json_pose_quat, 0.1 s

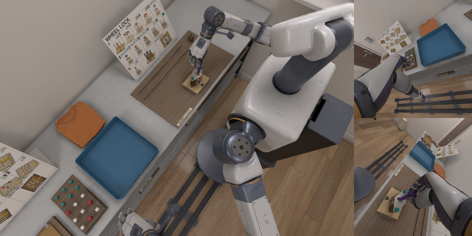R 403 -129 1046, 0 1 -100, 2 100 1, 11, tips 15 34 124, 21 60 126, 4 61 125, -12 55 121, -27 57 109. L 179 568 1148, 0 0 -100, -97 -23 0, 96, tips 15 12 123, 21 -106 124, 4 -106 125, -13 -107 122, -28 -104 102. Base. Camera 126 401 1880, 22 -25 -94, -81 -59 -3
{"right": {"position": [0.403, -0.129, 1.046], "rotation": [0.001, 0.008, 1.000, 0.003], "gripper": 0.011, "thumb": [0.015, 0.034, 0.124], "index": [0.021, 0.060, 0.126], "middle": [0.004, 0.061, 0.125], "ring": [-0.012, 0.055, 0.121], "little": [-0.027, 0.057, 0.109]}, "left": {"position": [0.179, 0.568, 1.148], "rotation": [0.001, -0.783, 0.622, 0.000], "gripper": 0.096, "thumb": [0.015, 0.012, 0.123], "index": [0.021, -0.106, 0.124], "middle": [0.004, -0.106, 0.125], "ring": [-0.013, -0.107, 0.122], "little": [-0.028, -0.104, 0.102]}, "base": [0.000, 0.000, 0.000]}

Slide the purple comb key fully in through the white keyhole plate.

{"right": {"position": [0.403, -0.129, 1.045], "rotation": [0.005, 0.008, 1.000, 0.011], "gripper": 0.000, "thumb": [0.016, 0.046, 0.121], "index": [0.020, 0.053, 0.124], "middle": [0.004, 0.057, 0.124]}}
